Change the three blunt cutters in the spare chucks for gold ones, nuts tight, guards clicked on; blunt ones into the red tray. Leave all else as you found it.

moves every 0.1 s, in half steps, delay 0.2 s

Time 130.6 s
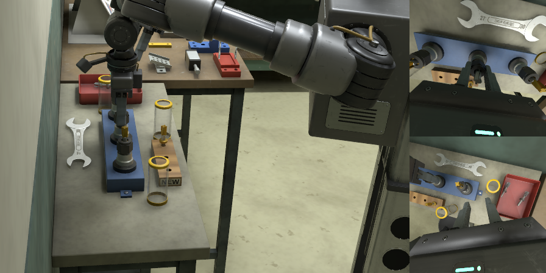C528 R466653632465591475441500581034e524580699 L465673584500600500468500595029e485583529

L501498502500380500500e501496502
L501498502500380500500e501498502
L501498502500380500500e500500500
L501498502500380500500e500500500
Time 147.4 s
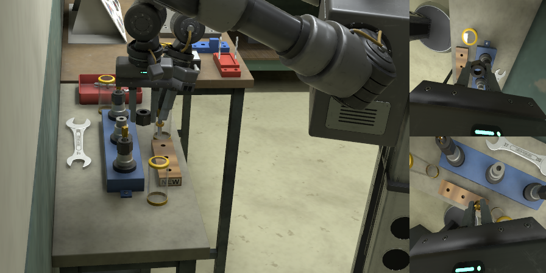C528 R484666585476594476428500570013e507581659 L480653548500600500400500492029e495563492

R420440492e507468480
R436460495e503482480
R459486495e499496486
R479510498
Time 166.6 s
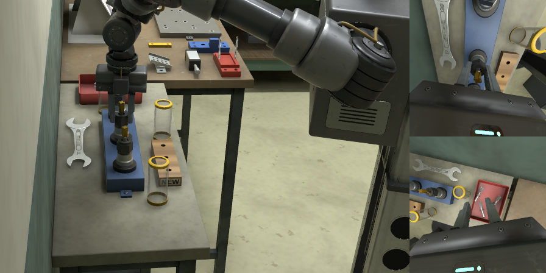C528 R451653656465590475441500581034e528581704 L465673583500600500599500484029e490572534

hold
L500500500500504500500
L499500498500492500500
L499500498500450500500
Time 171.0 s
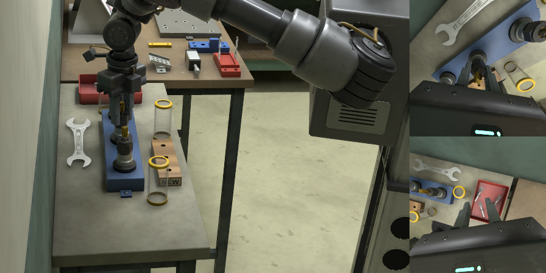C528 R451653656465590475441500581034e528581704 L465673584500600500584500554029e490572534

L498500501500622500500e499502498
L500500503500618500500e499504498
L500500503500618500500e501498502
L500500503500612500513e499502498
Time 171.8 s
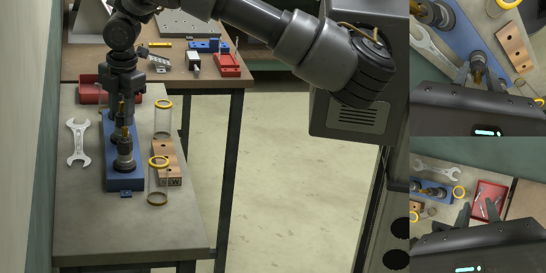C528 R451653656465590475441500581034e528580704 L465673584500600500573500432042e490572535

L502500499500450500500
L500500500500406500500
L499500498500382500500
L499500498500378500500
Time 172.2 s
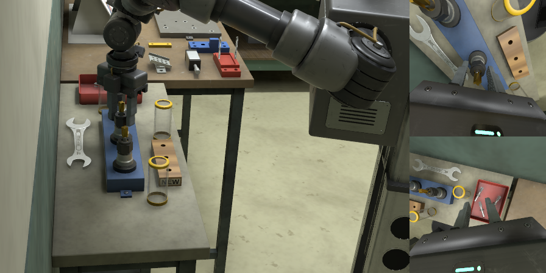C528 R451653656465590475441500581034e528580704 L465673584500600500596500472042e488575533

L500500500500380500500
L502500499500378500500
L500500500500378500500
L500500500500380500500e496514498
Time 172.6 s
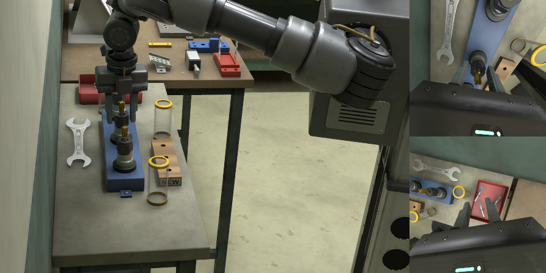C528 R451653656465590475441500581034e528580704 L465674584500600500588500548042e486581530

L500500500500388500500e500500500
L501498502498402501460
L502500499498440501460
L500500500500478500460
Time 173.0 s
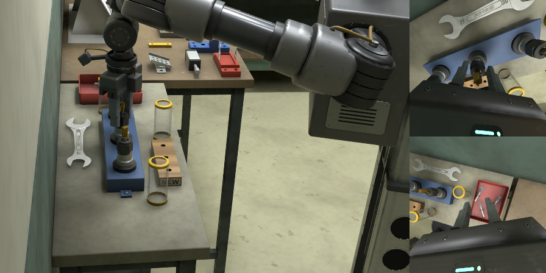C528 R451653656465590475441500581034e528580704 L465673584500600500525500597042e485584530

L499500498500496500462
hold
hold
L500500500500510500500
L500500500500548500500
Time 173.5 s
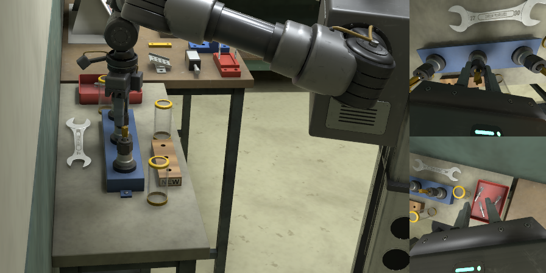C528 R451653656465590475441500581034e528580704 L465674584500600500515500599029e485584529

L500500500500590500500
L500500500500610500500
L500500500500614500500
L500500500500614500500
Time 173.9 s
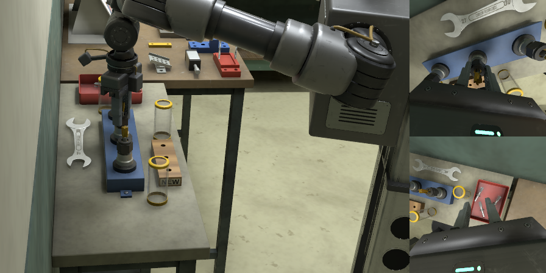C528 R451653656465590475441500581034e528580704 L465674584500600500556500583029e486581530

L500500500500614500500e511470512
L500500500500614500500
L500500500500606500500
L500500500500568500500
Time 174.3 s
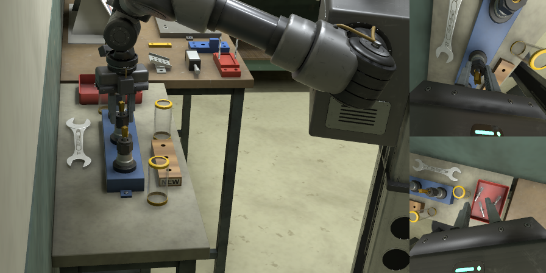C528 R451653656465590475441500581034e528580704 L465674584500600500599500514029e488576533

L500500500500528500500
hold
hold
L500500500500504500519
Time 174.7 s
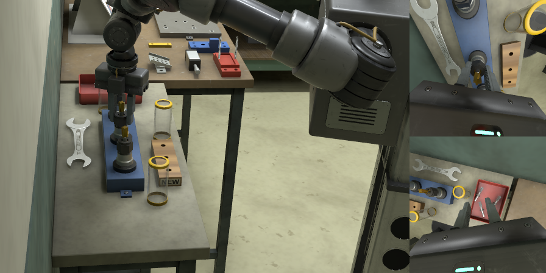C528 R451653656465590475441500581034e528580704 L465674584500600500597500475029e489574533

hold
hold
hold
L500496500
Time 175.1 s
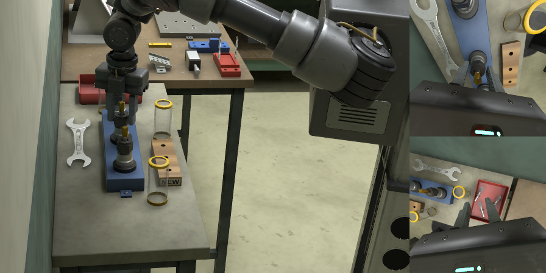C528 R451653656465590475441500581034e528580704 L465674584500600500596500473048e489574534

L500480500
L500458500
L500432500
L497416500500498500500
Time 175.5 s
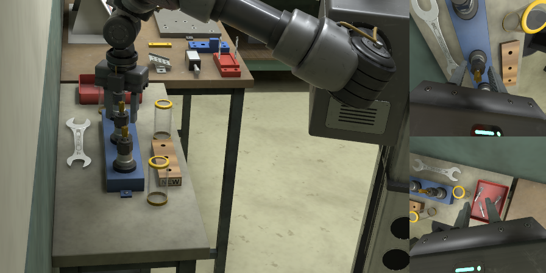C528 R451653656465590475441500581034e528580704 L465668584500600500596500473048e490571533

L482424503502488499500
L462450509503476498500
L440500512506466498500
L424548514507458500500
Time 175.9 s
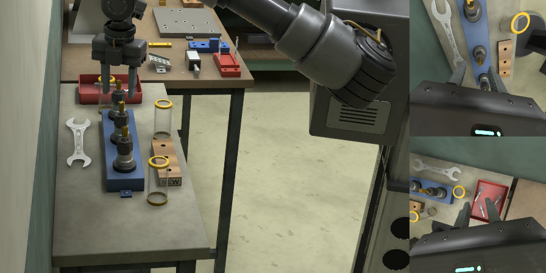C528 R451652656465590475441500581034e528580704 L460654585500600502599500484048e493564533

L421576514507454500500
L431582514506458501500
L456586508504474502500
L481584504
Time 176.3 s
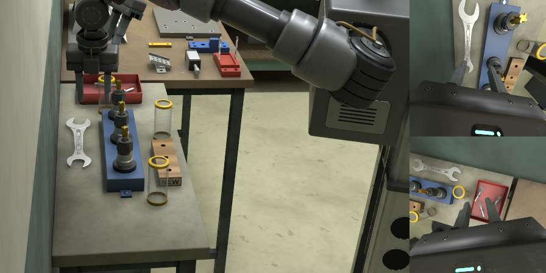C528 R450653656465590475441500581034e528580704 L445669588500600506599499515048e489579539

L496568501
L499548498
L500526500
hold
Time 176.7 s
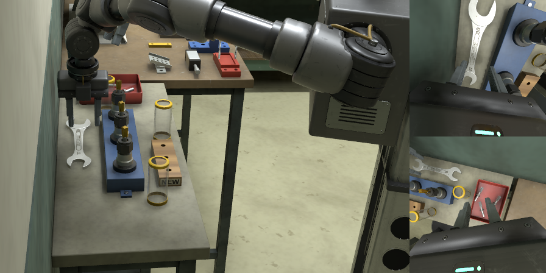C528 R451653656465590475441500581034e528580704 L443681588499600507599500516048e487589541

hold
hold
hold
L496512498
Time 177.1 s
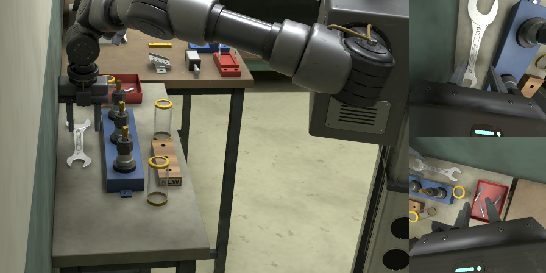C528 R451653656465590475441500581034e528580704 L443683588499600507599500516048e486590541

L493526498
L493538498e496538505
L496544498
L499540498
L500532500
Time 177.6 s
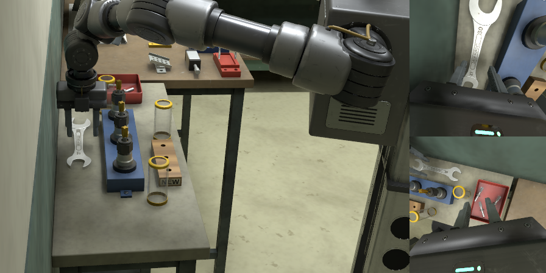C528 R451653656465590475441500581034e528580704 L442689588499600507599500516048e486597542

L500518500
L500510500
L500502500
hold
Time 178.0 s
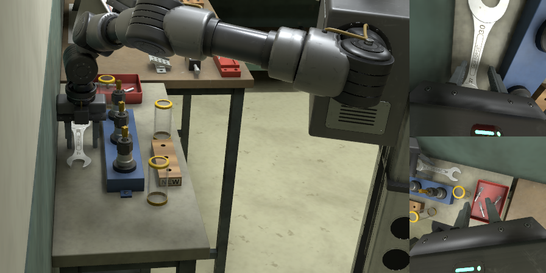C528 R451653656465590475441500581034e528580704 L442694588499600507599500516048e486600543

hold
hold
L500500500500500500460
L500500500500500500460
L500500500500500500460
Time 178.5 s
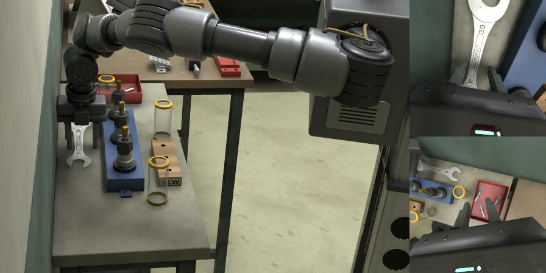C528 R451653656465590475441500581034e528580704 L442695588499600507599500516048e486600543

L502500499500500500465
hold
hold
L500488500
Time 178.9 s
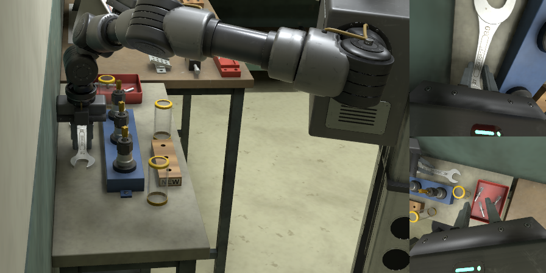C528 R451653656465590475441500581034e528580704 L442695588499600507599500516021e486600543

L500468500
L500438500
L502410499
L502392499
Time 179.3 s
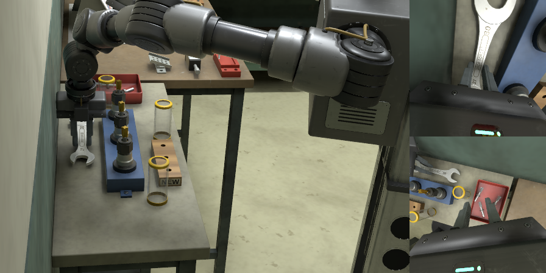C528 R450653656465590475441500581034e528580704 L442689588499600507599500516021e486596542

L501386502
L516398511499486498500
L542414526496462498500
L568440542493442498500
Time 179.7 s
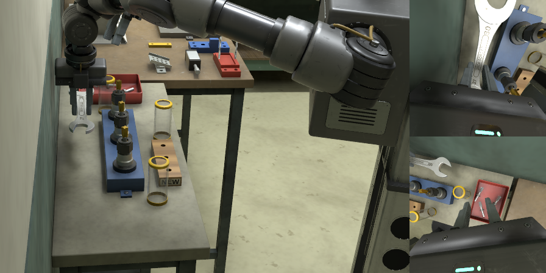C528 R451653656465590475441500581034e528580704 L444664589499600506597500524021e489581541

L586460553492428499500e521470532
L594476557490420497500e527472543
L596480559492418496500e531470549
L597480557492420493500e534474552
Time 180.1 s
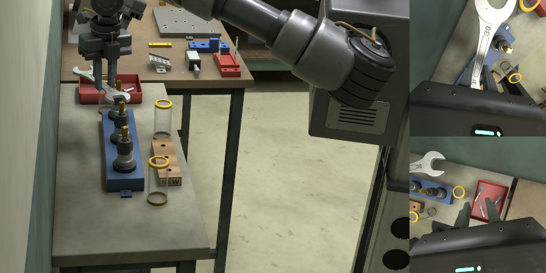C528 R451653656465590475441500581034e528581704 L459657599498600499576502565021e493574547

L598480559494420492500e534478549
L596480559496418491500e533478545
L597478560496418491500e530482537
L597484560498418491500e520494530
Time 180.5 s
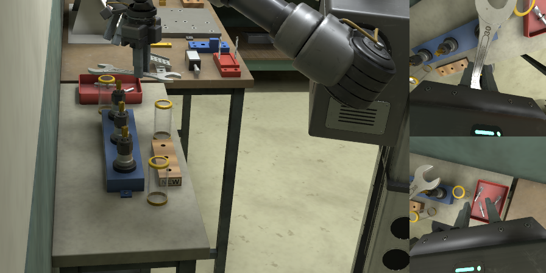C528 R451653656465590475441500581034e528580704 L480653611506600495526503596021e500569558

L593496558498420491500e511504519
L571520545500438493500e499524516
L537548523501470494500e488538511
L510558507
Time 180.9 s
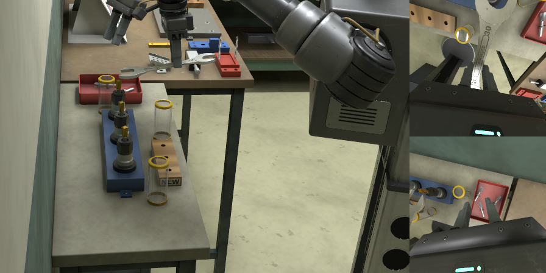C528 R451653656465590475441500581034e528580704 L498653623513599499472505596021e503570563

L500548500500498500500
L499530498
L502512499
hold
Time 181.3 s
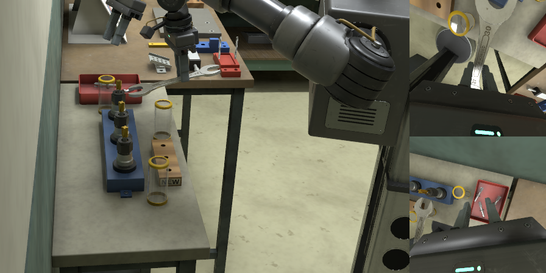C528 R450653656465590475441500581034e528580704 L500664624515599500468505595021e501577565

hold
hold
hold
L490498493501504502500
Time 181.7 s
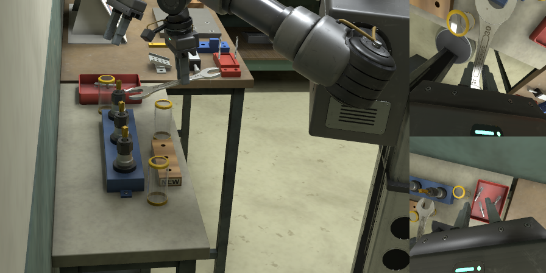C528 R451653656465590475441500581034e528580704 L500664624514599500468505595021e501577565

L479500485501508502500
L480500487500506500500
L488500494
L491500502
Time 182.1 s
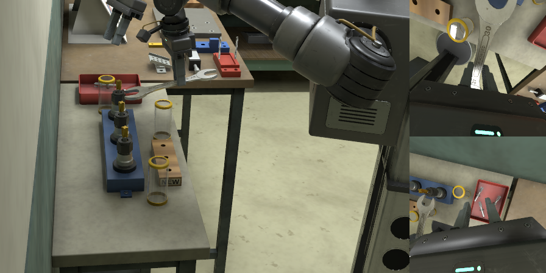C528 R451653656465590475441500581034e528580704 L497664622514599500472504596021e500577563

L492500506
L482500503
L474504499501500502500
L472504503501496502500
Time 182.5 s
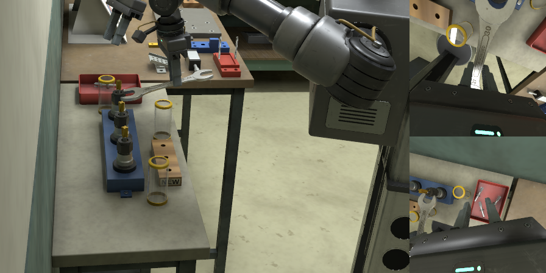C528 R451653656465590475441500581034e528580704 L494665622514599499471505595021e500578564

L478502507501492502500
L488498507
L497498502
hold
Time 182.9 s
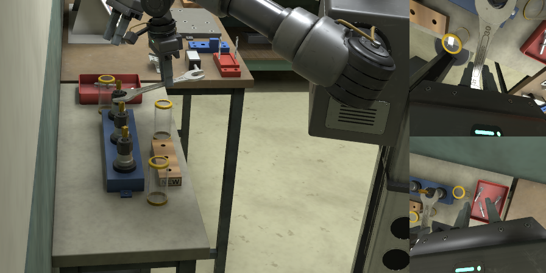C528 R450653656465590475441500581034e528580704 L490666623514599500467505594021e500579565

hold
L504498482500516500500
L510498463500532500500
L508496454500538500500
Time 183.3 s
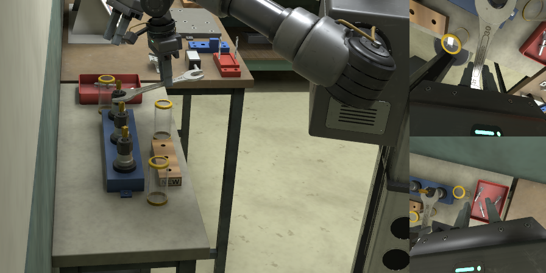C528 R451653656465590475441500581034e528580704 L490666622514599500470505595021e500579564

L505496454500538500500
L501496452498538501500
L498496450497538500500
L495498449497538500500
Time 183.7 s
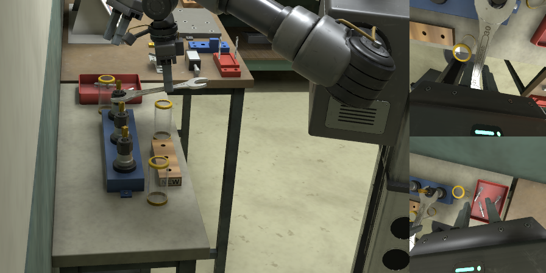C528 R451653656465590475441500581034e528580704 L491666614513599497498504600021e497575558

L491498447497538500500
L486498448497538500500
L482498446497538500500
L478498447498538501500e503474480
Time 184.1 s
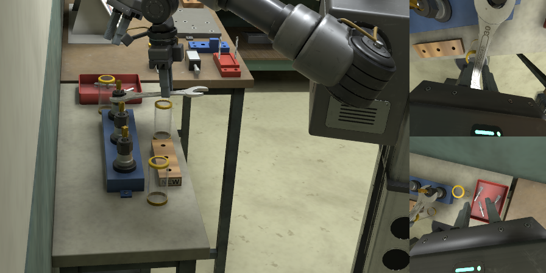C528 R451653657465590475441500581034e528580704 L490666605512599493528503596021e496572553

L474498447497538502500
L469498448497538502500
L464498447497538502500
L460498450497538502500
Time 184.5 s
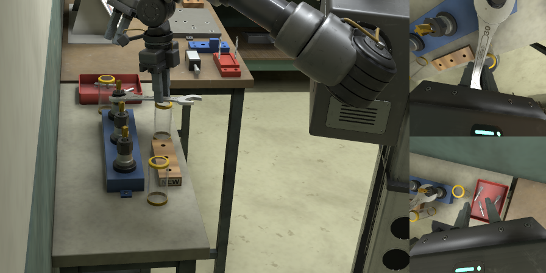C528 R451653657465590475441500581034e528580704 L487666598510599491550503587022e496568549

L454498452495538504500
L451498454496538505500
L449498458496536505500
L458498467496524505500
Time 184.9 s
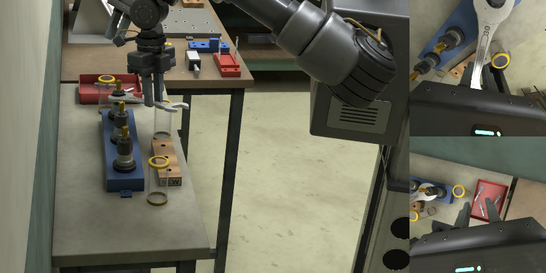C528 R451652657465590475441500581034e528580704 L482666591508599489572502570022e497565546

L468498477e498500497
Le498502497
hold
L478498484496500505500
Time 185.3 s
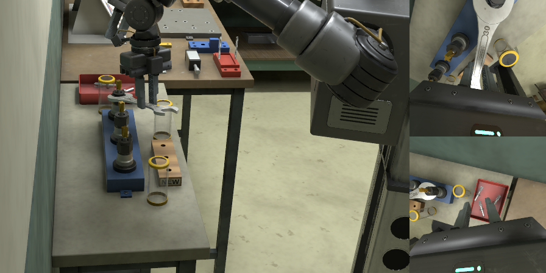C528 R451652657465590475441500581034e528580704 L480666590507599488578502562022e496566545

L491498494496494505500
L504498502496490505500
L512496496498492504500
L517494483
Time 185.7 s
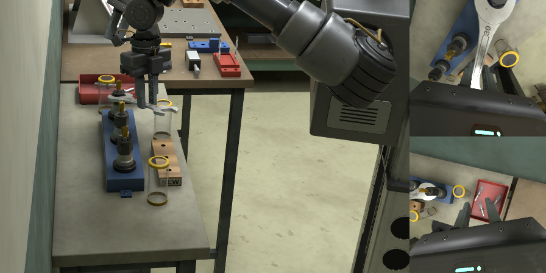C528 R451653656465590475441500581034e528580704 L480666590506599487576504565021e496565546

L522488469
R503498500 L524484465500496500500
L525472484502478499500
L527460510502456499500
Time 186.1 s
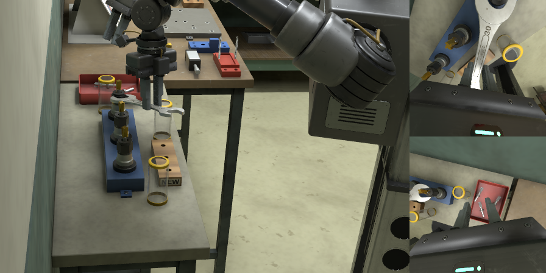C528 R451653656465590475441500581034e528580704 L484664584505599487574506567021e496563541

R500500500 L537456533500428500500e505490496
L543458545500406500500e500498497
L549460549500396500500e496504495
L549462546502396499500e492508493
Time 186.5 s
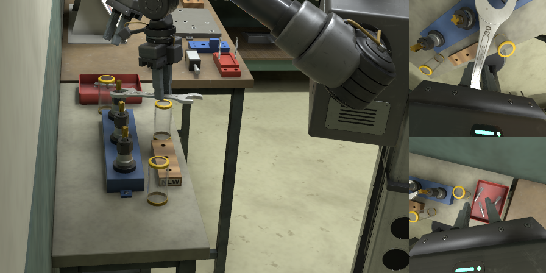C528 R451653656465590475441500581034e528581704 L491656590510599491533505594021e496561539

L546466545502398499500e491512494
L541478542502408499500e492516499
L527522527500442500500e485534506
L511564512500478500500e480548510
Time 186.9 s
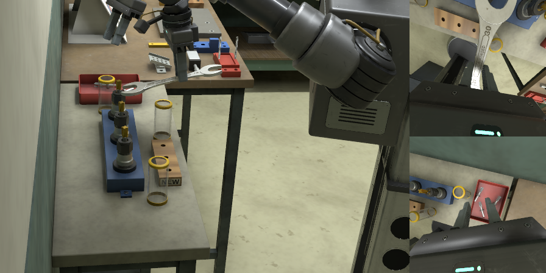C528 R451653656465590475441500581034e528580704 L501649599514599501461505592021e495563538

L501574502e481550511
L498556497e488536507
L492530489500504500500
L486510485500506500500
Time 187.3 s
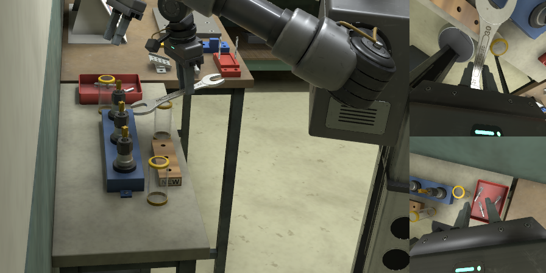C528 R450653656465590475441500581034e528581704 L502663601514599502452505588021e491573540

L485502486501506502500
L488500494
L490500500
L491498504498500501500
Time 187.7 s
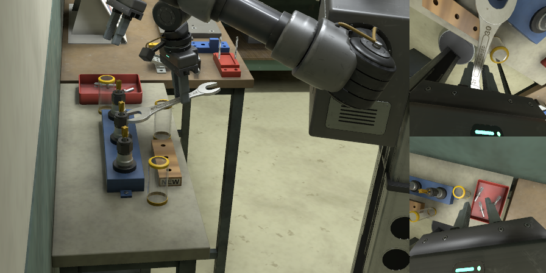C528 R451653656465590475441500581034e528581704 L499665598514599503455504589021e490574538

L483500500
L474502495
L470504497501496502500
L475502503501492502500
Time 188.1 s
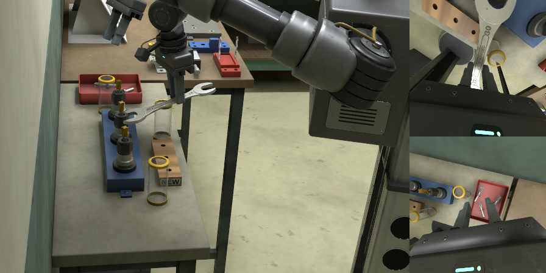C528 R451653656465590475441500581034e528581704 L496665598514599502455505589021e490574538

L485500504500494500500
L497498502
hold
hold
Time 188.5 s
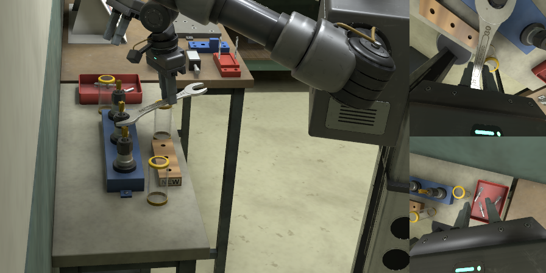C528 R451653656465590475441500581034e528581704 L492666598514599502451505587021e489575538

L507498482501516502500
L514498465501532502500
L517498455500540500500
L513498453497540500500
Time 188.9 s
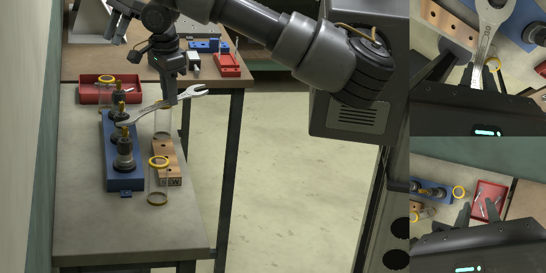C528 R451653656465590475441500581034e528581704 L494666594514599502464504593021e489575536

L510498453497538500500
L508498450497538500500
L504498448497538500500e503480478
L500498446497538500500e505480479
